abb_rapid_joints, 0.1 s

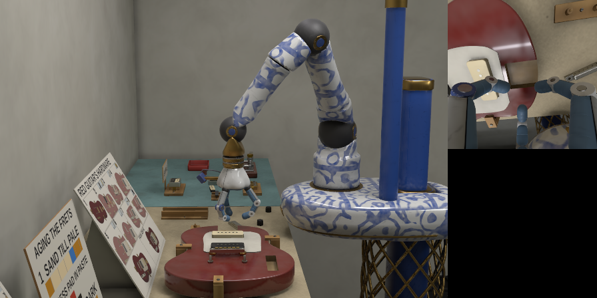R joints -65 30 -43 128 37 35 121, 373 164 80, 0 1 -100, -61 -79 0, 45, tips 0 -30 132, 26 15 133, -26 15 133. Torso joints 591. Base. Camera 387 1869 600, 1 -98 -19, -100 -1 -1
MoveAbsJ [-64.7,29.7,-43.0,128.2,36.9,35.0,121.4], vmax, fine, tool0;
g_MoveTo 44.6;
Set_thumb [0.0,-30.3,132.4];
Set_index [26.3,14.8,132.7];
Set_middle [-26.3,15.1,132.5];
Set_torso [591.0];
Set_base [0.0,0.0,0.0];

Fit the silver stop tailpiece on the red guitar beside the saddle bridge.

MoveAbsJ [-58.4,28.7,-45.5,133.8,39.6,32.0,120.5], vmax, fine, tool0;
Set_index [26.5,14.6,132.6];
Set_middle [-26.4,15.2,132.4];
Set_base [0.0,0.1,0.0];
